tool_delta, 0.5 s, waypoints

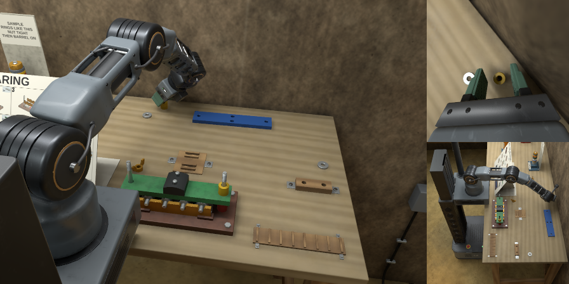R -144 630 1078, -51 77 39, 61 0 80, 46. Base. Camera 1522, 2 60 80, 100 -3 0

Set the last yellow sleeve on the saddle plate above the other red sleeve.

R489500512499501500500 B500500500
